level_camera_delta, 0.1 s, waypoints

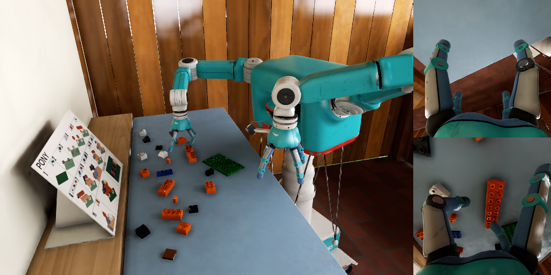R -136 594 1197, 0 100 0, 86 0 -51, 51, tips 0 -35 116, 95 0 110, 0 30 112, -95 0 109. L 183 441 711, 0 100 0, -45 0 89, 126, tips 0 73 123, 73 0 123, 0 -73 123, -73 0 123. Base. Camera 651, -2 43 90, 100 5 0

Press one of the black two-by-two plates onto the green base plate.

R432497541500554500486t500505498i500500500m500493497r500500500 L500501500500500499500 B500500501
